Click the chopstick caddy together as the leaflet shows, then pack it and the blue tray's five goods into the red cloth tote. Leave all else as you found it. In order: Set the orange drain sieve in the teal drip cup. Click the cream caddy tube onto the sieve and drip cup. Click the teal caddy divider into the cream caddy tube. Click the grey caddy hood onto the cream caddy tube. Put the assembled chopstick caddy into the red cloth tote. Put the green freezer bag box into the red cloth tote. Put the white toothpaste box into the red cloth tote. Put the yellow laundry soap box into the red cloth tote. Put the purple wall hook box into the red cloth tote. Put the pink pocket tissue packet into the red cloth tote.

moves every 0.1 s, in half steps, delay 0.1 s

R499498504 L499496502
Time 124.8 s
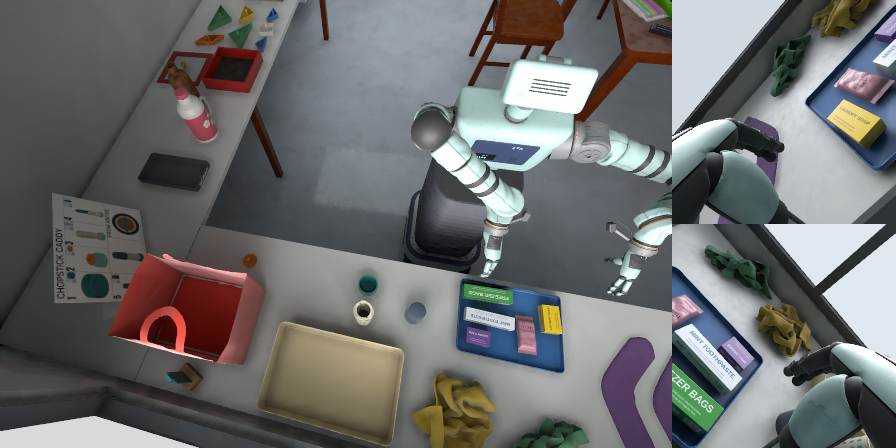C565 R594737326500600500478500402081t513490603i518589604m503590605e544651379 L686750315500600500521500598081t513510603i518411604m503411605e748723383

R499490504 L499488504e504468501
R499472504498500499500e492490499 L498472506498500499500e509412510
R498456506e489478502 L498456506e508374514
R498448506e492470504 L498448506e500368511
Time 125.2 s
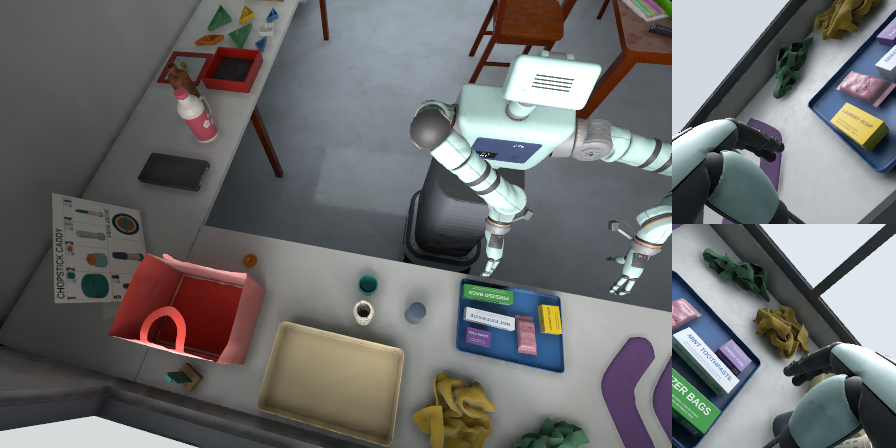C565 R594733326500600499478499402081t513490603i518589604m503590605e543650379 L686746315500600500521500598081t513510603i518411604m503411605e749714384

R499448504e495470502 L501446504e495380507
R497456501e497472501 L502452501e494406504
R498468499e499478497 L500466500e496442501
R499482497e498490493 L500482500e497470497
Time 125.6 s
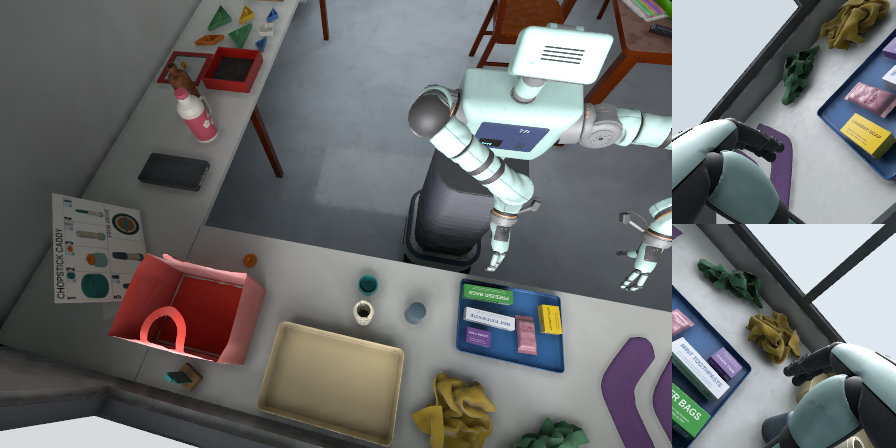C565 R594723327500600499478499402081t513490603i518589604m503590605e542642381 L686735315500600500521500598081t513510603i518411604m503410605e748687386

R498496499e496502492 L500494500502500501500e497488497
R497500501500500500500 L497498501
hold
R497494501500500500500
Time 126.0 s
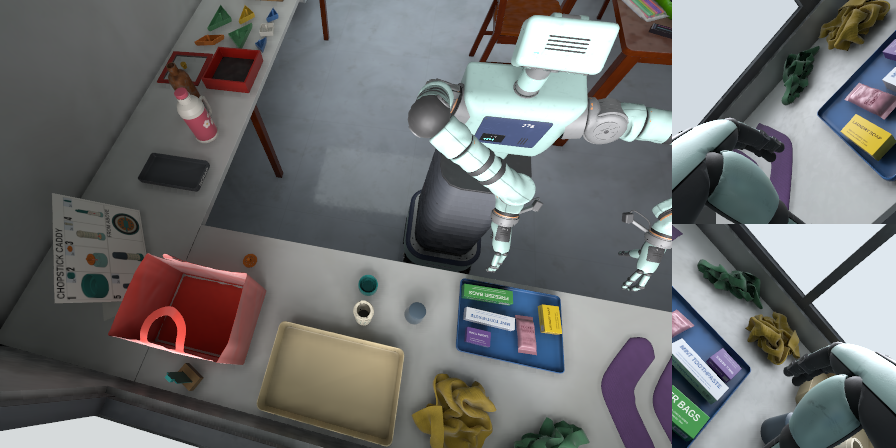C565 R594722326500600500478500402081t513490603i518589604m503590605e541641380 L686734315500600501521499598081t513510603i518411604m503410605e748683386

R499494504
R500496506501500498500
R499504508505506491500
R501514515512516479500
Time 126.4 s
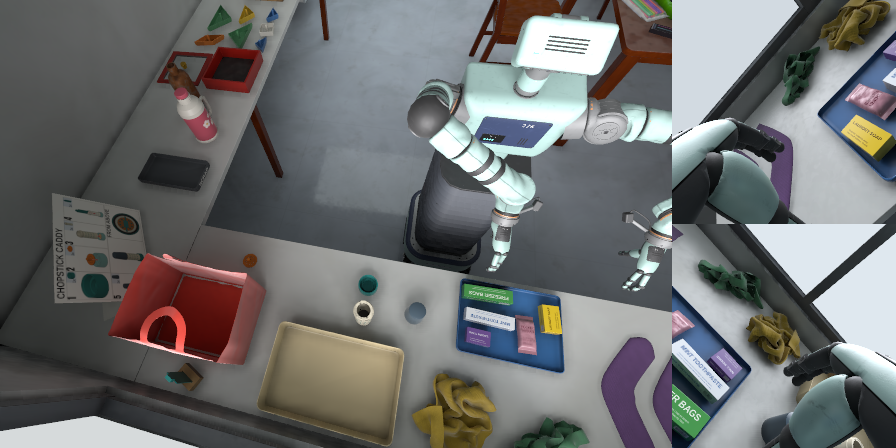C565 R594722327501600501478501403081t513490603i518589604m503590605e541641380 L686734315500600501521500598081t513510603i518411604m503411605e748682386

R504526525521528465500e464528493
R505534534531540450500e451540495
R506534541540554436500e436558496
R507530545550570427500e422568503
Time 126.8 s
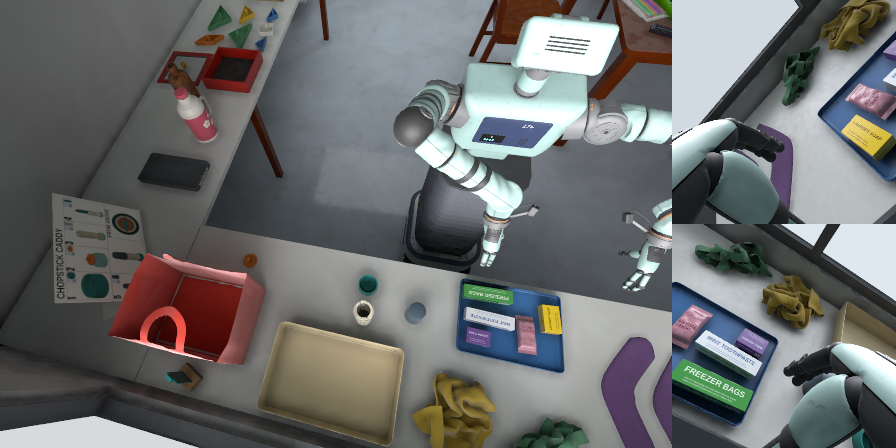C565 R597729333535593515459530414081t513490603i518589604m503590605e533647379 L686734315500600501521499598081t513510603i518411604m503411605e748682386

R504520542562584418500e412582514
R495510532572598414500e404592529
R479500518581612413500e404590548
R456496505592624412500
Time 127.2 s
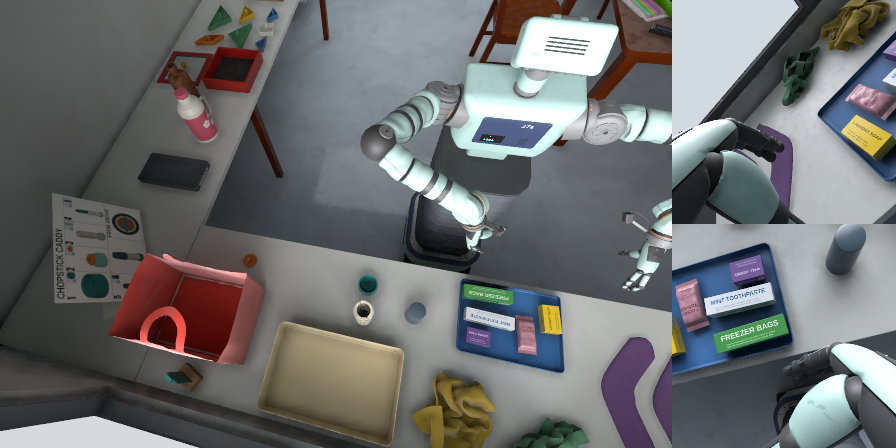C565 R599732340590544503457588478081t513490603i518589604m503590605e515664382 L686734315500600501521500598081t513510603i518411604m503411605e748682386

R428496493600630413500
R397504484608634414500
R369516484612636415500
R346530495611636417500e446540625
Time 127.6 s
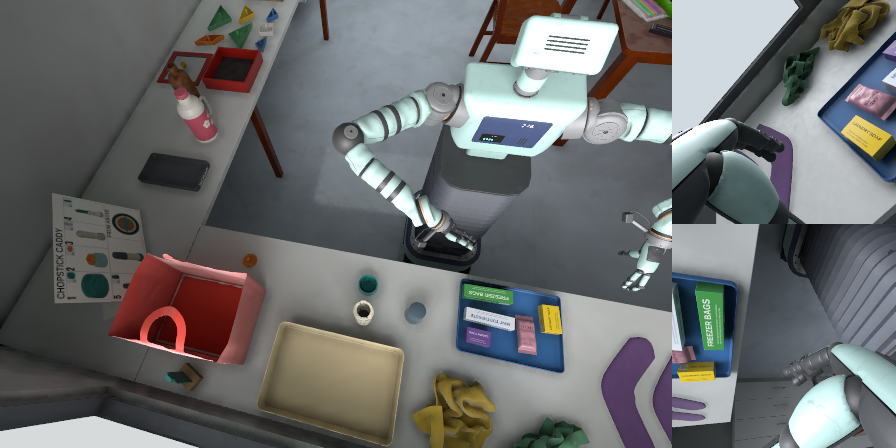C565 R580731335571512430542573555081t513490603i518589604m503590605e496682401 L686734315500600501521500598081t513510603i518411604m503410605e748682386

R332544511609634418500e460524628
R329552531604632421500e476498619
R334554552595628426500e487476610
R345554569585622431500e500464594
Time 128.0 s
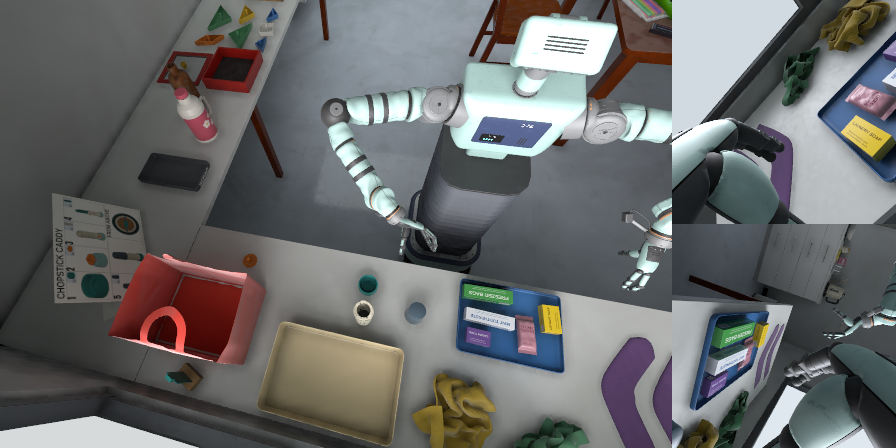C565 R541743339503559419600492499081t513490603i518589604m503590605e487686428 L686734315500600501521499598081t513510603i518411604m503411605e748682386

R363548582573614440500
R383540587564608449500
R403528584554598458500
R424524581544586467500
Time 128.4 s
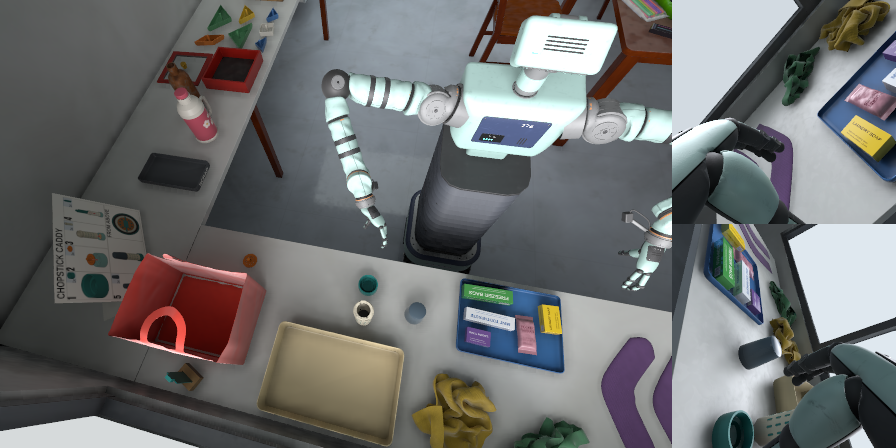C565 R512755358489594468552478417081t513490603i518589604m503590605e488675445 L686734315500600501521500598081t513510603i518411604m503410605e748682386

R442516572534572476500e518454515
R457510559528558482500
R472506543519542488500
R483502528511526493500
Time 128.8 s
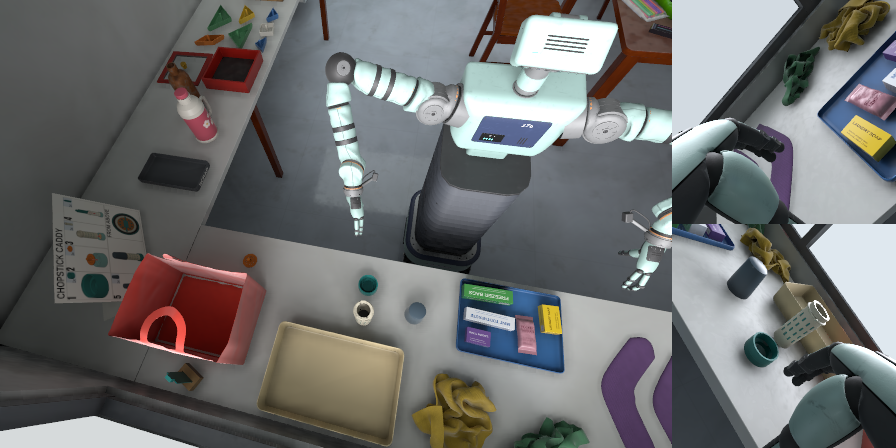C565 R500759373498600496501496400081t513490603i518589604m503590605e492665449 L686734315500600501521500598081t513510603i518411604m503410605e748683386

R494500515505512498500
hold
hold
hold
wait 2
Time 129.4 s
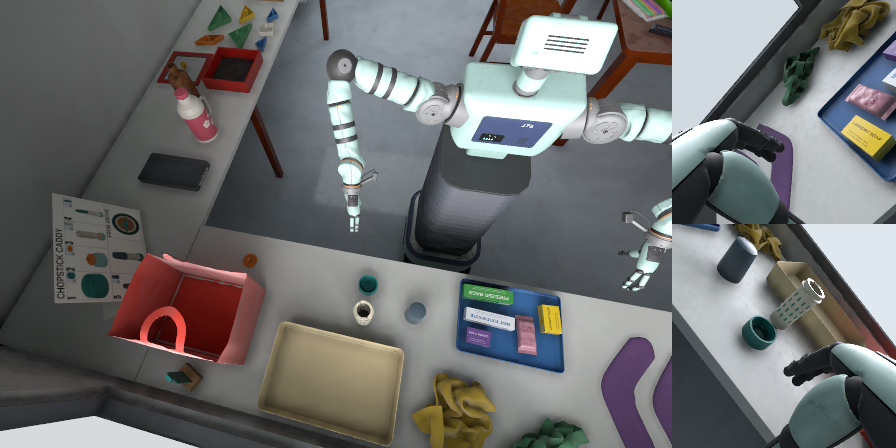C565 R498759375500600500492500400081t513490603i518589604m503590605e493663450 L686734315500600501521500598081t513510603i518411604m503411605e748683386

R501494503
hold
hold
R498496499 L500494500
R488494481t500506501i500494501m500494500 L490480492500502500500
